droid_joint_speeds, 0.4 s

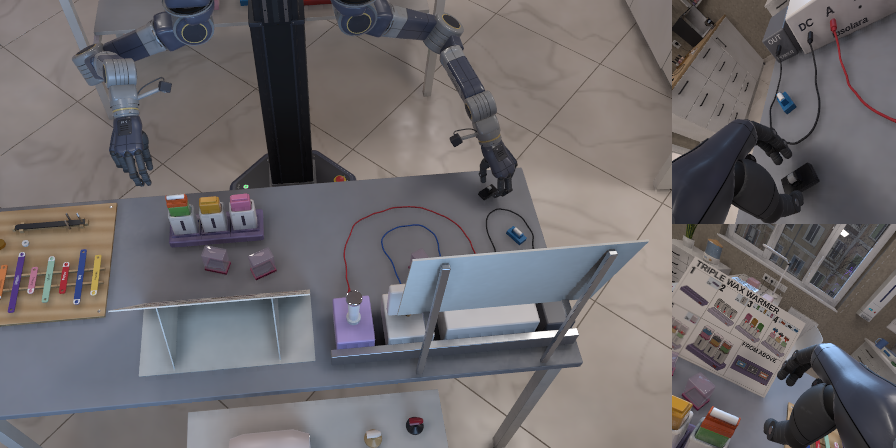R joints 82 70 -63 116 63 -70 29, 492 -320 272, 31 13 -94, 95 -4 30, 49, tips 14 15 125, 23 79 125, 7 78 125, -10 40 66, -22 39 60. L joints 98 62 -87 86 49 -56 22, 428 561 39, 0 0 -100, -86 -51 1, 40, tips 15 -19 125, 24 -74 125, 6 -74 125, -10 -40 66, -22 -39 59. Torso joints 559. Base. Camera 1506 61 1520, -55 4 -83, 8 100 -1

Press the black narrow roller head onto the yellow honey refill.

[0.00, 0.00, 0.00, 0.00, 0.00, 0.00, 0.00, 0.49, 0.000, 0.000, 0.000, 0.000, 0.000, 0.000, 0.000, 0.000, 0.000, 0.000, 0.000, 0.000, 0.000, 0.000, 0.000, 0.00, -0.07, -0.08, -0.08, -0.06, 0.12, 0.00, 0.73, 0.000, -0.014, 0.000, 0.000, 0.016, 0.000, 0.000, 0.016, 0.000, 0.000, 0.000, 0.000, 0.000, 0.000, 0.000, 0.001, 0.000, 0.000, 0.000]
